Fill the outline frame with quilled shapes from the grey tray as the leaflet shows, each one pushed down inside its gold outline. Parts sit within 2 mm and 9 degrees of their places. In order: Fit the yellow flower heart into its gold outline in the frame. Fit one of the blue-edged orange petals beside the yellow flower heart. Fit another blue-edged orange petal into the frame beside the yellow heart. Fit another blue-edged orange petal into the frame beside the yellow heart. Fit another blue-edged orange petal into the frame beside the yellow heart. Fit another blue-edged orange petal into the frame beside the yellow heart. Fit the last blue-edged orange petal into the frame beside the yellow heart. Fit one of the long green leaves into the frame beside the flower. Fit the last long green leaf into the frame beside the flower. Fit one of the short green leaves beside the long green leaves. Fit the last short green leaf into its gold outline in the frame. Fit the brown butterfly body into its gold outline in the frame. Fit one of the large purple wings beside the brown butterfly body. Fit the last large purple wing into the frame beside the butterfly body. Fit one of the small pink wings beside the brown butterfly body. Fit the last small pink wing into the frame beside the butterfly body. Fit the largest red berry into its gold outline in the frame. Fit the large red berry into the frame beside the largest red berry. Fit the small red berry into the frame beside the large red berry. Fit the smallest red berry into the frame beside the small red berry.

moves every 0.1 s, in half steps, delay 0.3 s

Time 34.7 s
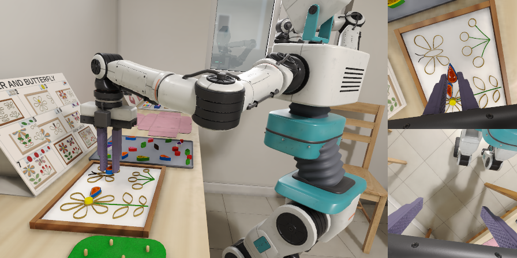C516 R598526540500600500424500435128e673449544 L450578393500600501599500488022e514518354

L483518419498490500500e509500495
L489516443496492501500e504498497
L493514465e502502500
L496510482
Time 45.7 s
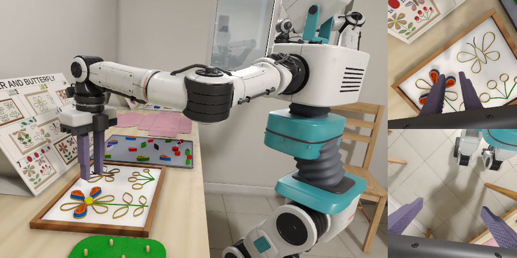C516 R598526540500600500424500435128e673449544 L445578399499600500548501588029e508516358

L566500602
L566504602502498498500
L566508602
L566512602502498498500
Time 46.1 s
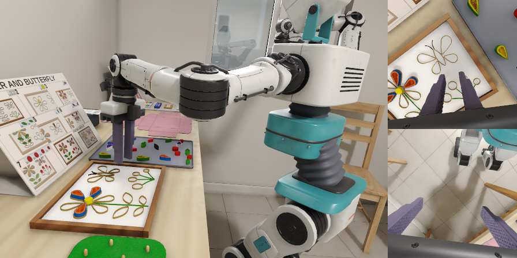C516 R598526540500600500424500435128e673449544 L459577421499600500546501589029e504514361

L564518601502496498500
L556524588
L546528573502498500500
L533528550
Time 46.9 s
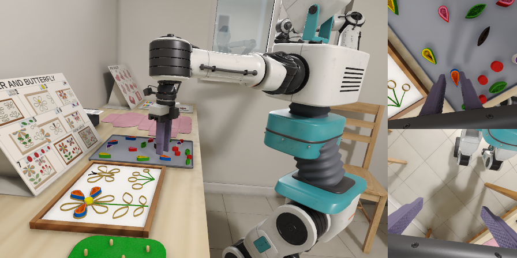C516 R598526540500600500424500435128e673449544 L481585455500600500543500590029e488503382

hold
L498504498500496500500
L496508497500494500500
L496512497
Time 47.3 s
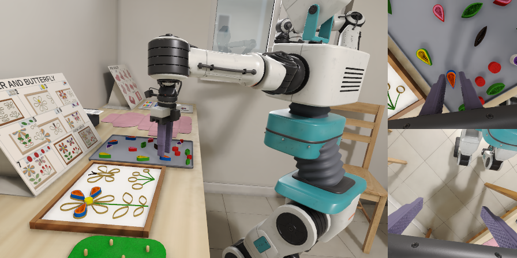C516 R598526540500600500424500435128e673449544 L481586456500600500543500590029e488502382

L498514498500498500500
hold
hold
hold
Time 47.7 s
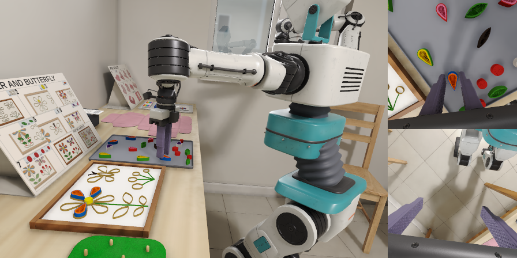C516 R598526540500600500424500435128e673449544 L481588455500600500540500592029e488503382

L500500500500500500490
hold
hold
hold
hold
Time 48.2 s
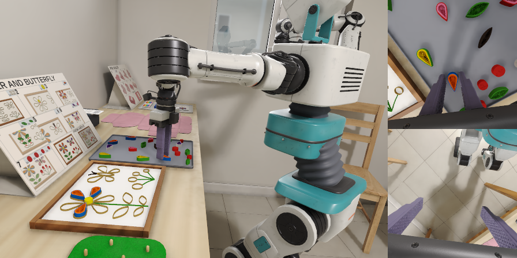C516 R598526540500600500424500435128e673449544 L481589455500600500540500592028e488503382

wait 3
L500486500
L497470496
L489466479500494500500
L476468455500486498500
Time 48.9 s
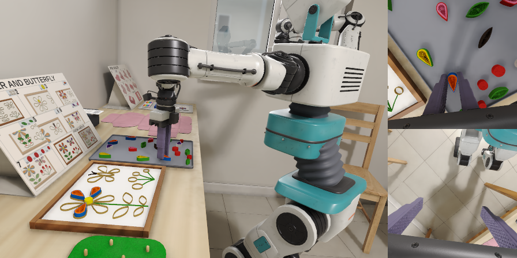C516 R598526540500600500424500435128e673449544 L481588455500600500540500592022e488503382

L460472429500478500500
L450476410500472500500
L447482402498470500500
L445488400498470500500e548536453
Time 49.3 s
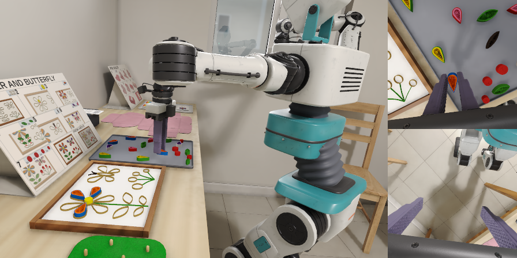C516 R598526540500600500424500435128e673449544 L475580446500600501531499595022e494506373

L445494400498468500500
L445496402498468500500
L444498398498470500500
L444500398498470500500e528516480
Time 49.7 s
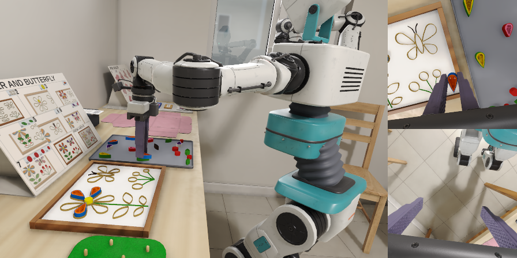C516 R598526540500600500424500435128e673449544 L463577424500600501507499600022e505513361

L445504400498468500500e517516490
L443506401498468500500
L443508401498470502500
L445512402498470502495
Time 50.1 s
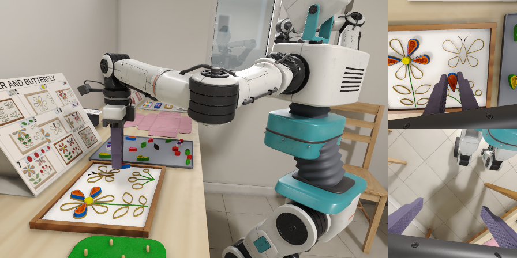C516 R598526540500600500424500435128e673449544 L451577401501600501483499599022e511517357

L450516414498470500500e491498507
L456518429496474503500
L467516450496480503500
L480514468498488502500
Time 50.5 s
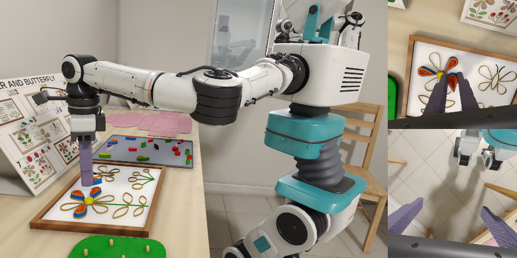C516 R598526540500600500424500435128e673449544 L440580380501600502461499592022e510516357

L490508485498494502500
hold
L498500500
hold
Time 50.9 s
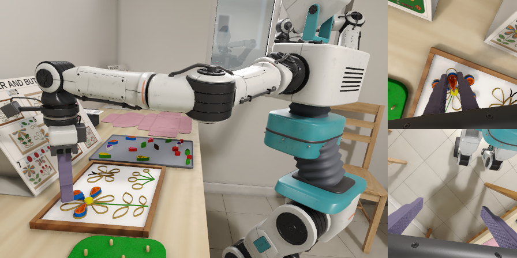C516 R598526540500600500424500435128e673449544 L435583372500600500451500587022e509515358

L500502502
L500508500500496500500
L500514498500492500500
L500516498500494500500
L500516500
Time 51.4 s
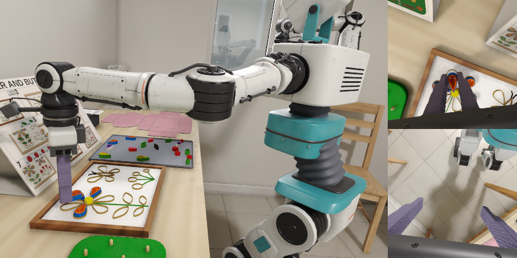C516 R598526540500600500424500435128e673449544 L435583373500600500451500587022e509515358

L500514500
L500512500
hold
hold
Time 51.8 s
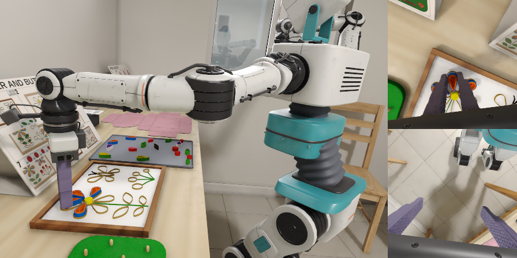C516 R598526540500600500424500435128e673449544 L435587372500600500448500585022e508515358

hold
L500504500500500500510
L500504500500500500508
hold
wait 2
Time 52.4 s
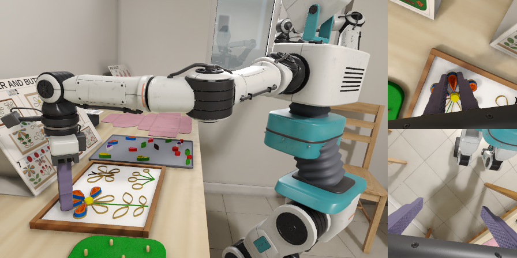C516 R598526540500600500424500435128e673449544 L435588372500600500448500585022e508515358

hold
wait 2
L500484500
L499468506
L498466529500496500500e495500505
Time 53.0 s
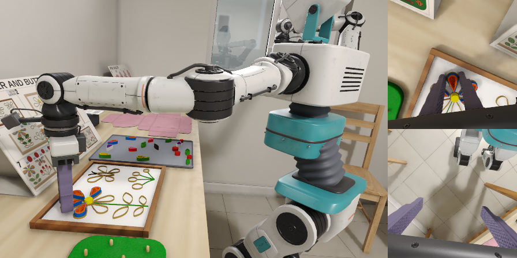C516 R598526540500600500424500435128e673449544 L435588372500600500448500585030e508515358

L497472557500494500500e487498510
L495476587500492500500e472486520
L494480608500490498500e465476529
L493484618500490500500e457474538
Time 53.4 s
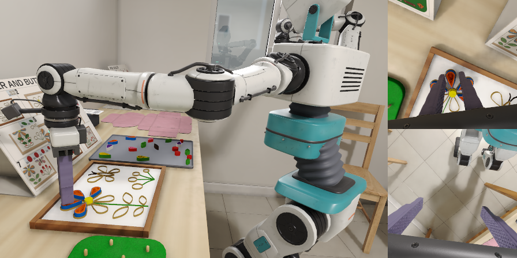C516 R598526540500600500424500435128e673449544 L434582377500600500446500584030e507515359

L493488620500490500500
L493492620502488500500
L493496620502488500500
L493498618502488500500
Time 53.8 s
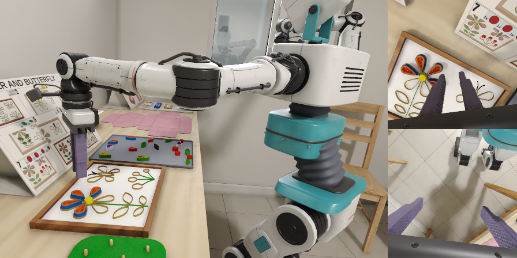C516 R598526540500600500424500435128e673449544 L433578401500600499440500580030e498509367

L493498618502488500500
L493500620502490500500
L493504620502490500500e463470590
L493506618500488500500e470474595
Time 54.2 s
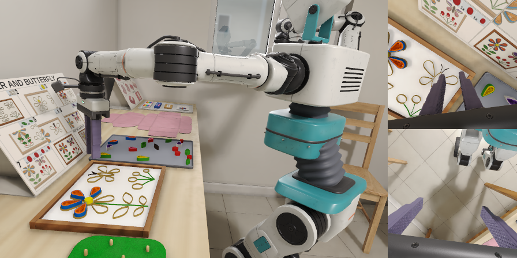C516 R598526540500600500424500435128e673449544 L432577427500600499433500574030e488502382

L491506618500488502500
L493514618502490502500
L493518616502490502500
L493522602500490502500
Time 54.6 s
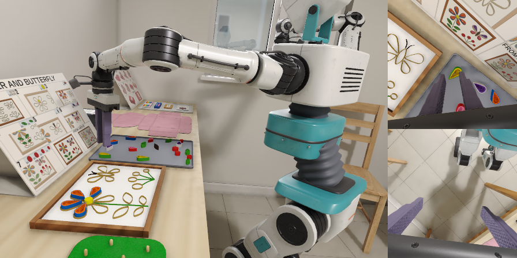C516 R598526540500600500424500435128e673449544 L430578454501600499426501568030e481497404

L495524585500490500500
L496524559502492500500
L498520534502496502500
L498512514
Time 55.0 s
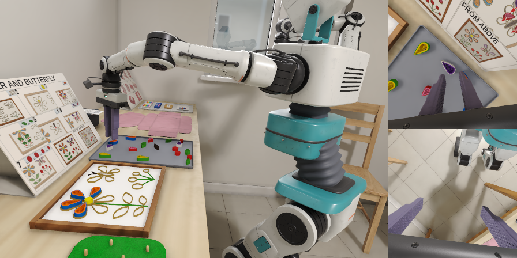C516 R598526540500600500424500435128e673449544 L429582478500600499421501562030e479500427

hold
hold
L500500500
hold
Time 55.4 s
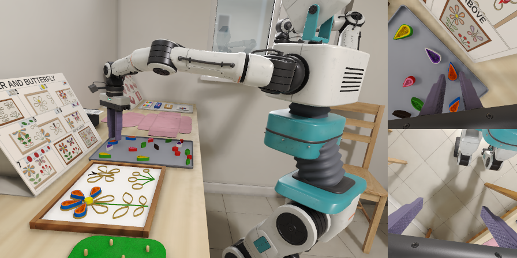C516 R598526540500600500424500435128e673449544 L429586485500600500419500559030e480502432

L500510500500498500500
L500518498500498500490
L500514498
hold
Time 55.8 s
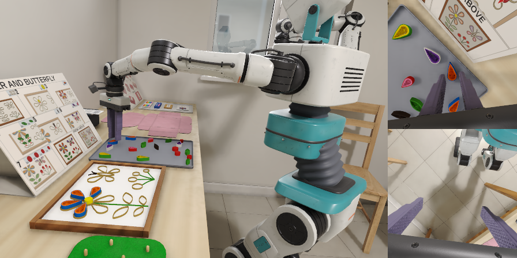C516 R598526540500600500424500435128e673449544 L429586485500600500419500559030e480503432

hold
hold
hold
L500486500
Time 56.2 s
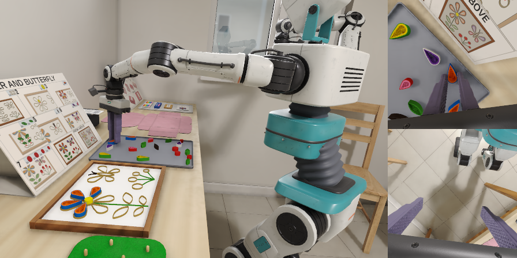C516 R598526540500600500424500435128e673449544 L429589484500600500419500559022e480503432

L501472496
L507466473500502500500
L515466444500506500500
L521470413500510500500
L528476391500512498500
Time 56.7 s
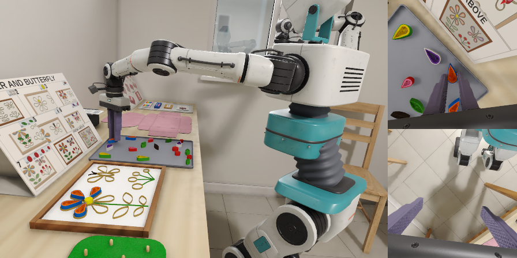C516 R598526540500600500424500435128e673449544 L429585483500600500419500559022e479500428

L533482381500514498500
L533488379498516498500
L533492379498516498500
L533496379500514498500
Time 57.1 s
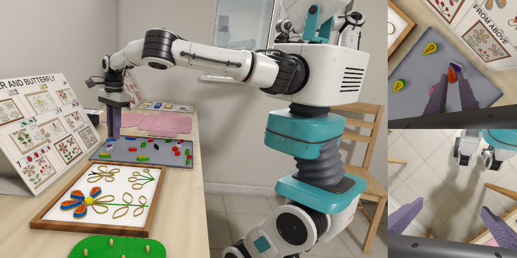C516 R598526540500600500424500435128e673449544 L434578463500600501424499565022e481497401

L533498379500514498500
L533500379498516498500
L533504379498516498500e568556421
L532506377498514498500e575560426
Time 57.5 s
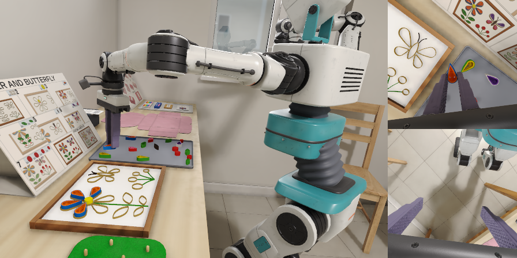C516 R598526540500600500424500435128e673449544 L441577436500600501432499573022e492504376

L533510379498514498500e577556438
L533512379498514498495
L528514393498514498500
L523516410498512498500
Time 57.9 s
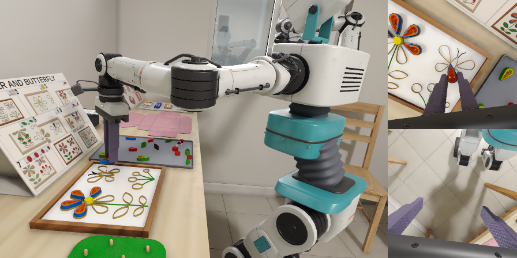C516 R598526540500600500424500435128e673449544 L448578410499600501441499581022e508517359

L516518433498510500500e538518483
L511516458498506500500
L506510481
hold
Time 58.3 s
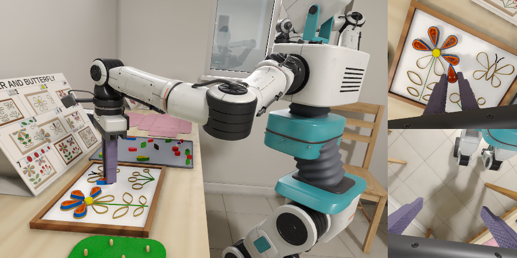C516 R598526540500600500424500435128e673449544 L454581388500600501449499586022e521523352

L500500500
hold
hold
hold
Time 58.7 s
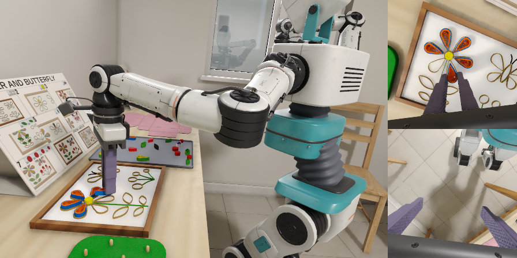C516 R598526540500600500424500435128e673449544 L455583384500600500451500587022e522523351

L500508498500502500500
L500514498
L500516500
L500516500
L500514500
L500512500
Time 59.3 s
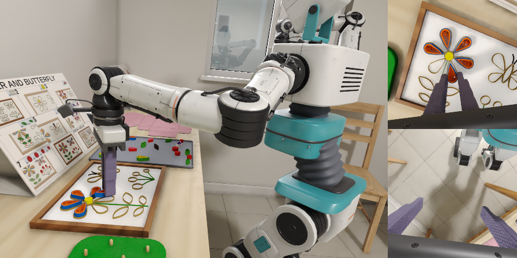C516 R598526540500600500424500435128e673449544 L455585384500600500451500587022e522523351

hold
L500504500
hold
hold
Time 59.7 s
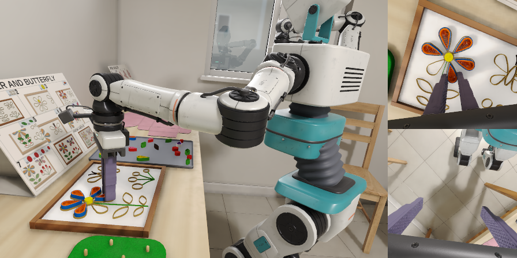C516 R598526540500600500424500435128e673449544 L455587384500600500451500587022e523523351

L500504500500500500510
L500504500500500500508
hold
hold
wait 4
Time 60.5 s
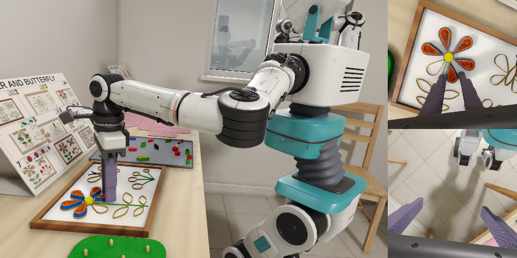C516 R598526540500600500424500435128e673449544 L455588384500600500451500587029e523523351

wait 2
L500484500
L501468504e496502503
L498466529e483498508
L494472559500502500500e466486515
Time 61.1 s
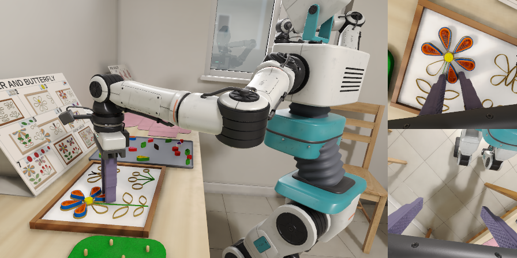C516 R598526540500600500424500435128e673449544 L455586384500600500451500587030e523523351

L490476592500506500500e447478525
L488482612500508498500e432470537
L488486623502508498500e427462546
L488490625502506500500
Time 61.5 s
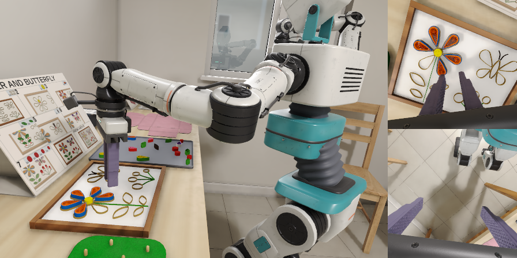C516 R598526540500600500424500435128e673449544 L454580396500600500453500588030e516521354

L488492625500506502500
L488494623500508500500
L486498623502508500500
L486502625504508499500
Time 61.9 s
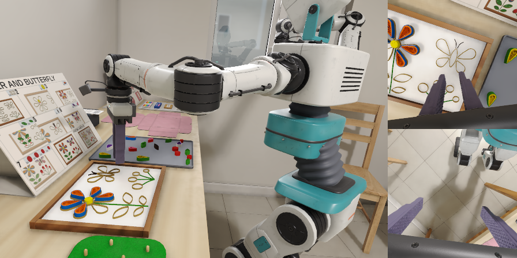C516 R598526540500600500424500435128e673449544 L451577424500600499458501591030e499510366

L488502625502506500500
L486502625502506502500
L486506625502508502500e466470613
L486510623502508502500e475480616
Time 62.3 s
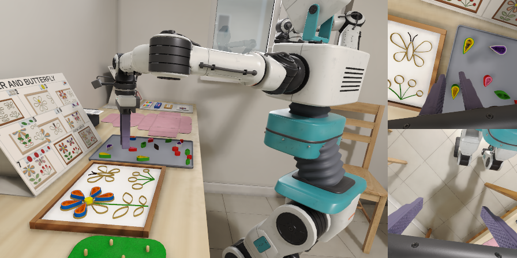C516 R598526540500600500424500435128e673449544 L449577451501600499463501593030e486499387

L486512623502508502500e484492621
L487518621502508500500
L488522608502506502500
L489526588502506502500
